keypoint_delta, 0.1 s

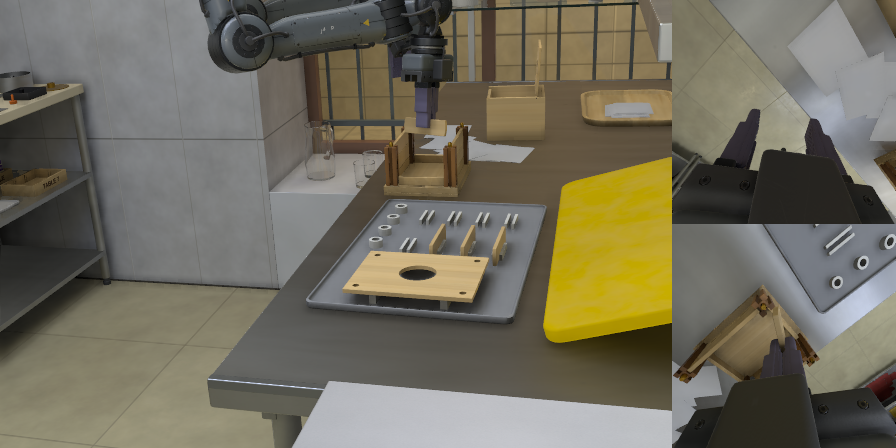R 142 384 1587, -8 99 -15, -69 -16 -70, 5. L 135 382 2065, 0 100 1, 40 0 -92, 56. Base. Camera 523, -2 34 94, 100 7 0

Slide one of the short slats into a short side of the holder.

R511499554495500494507500496 L500500500 B500500500
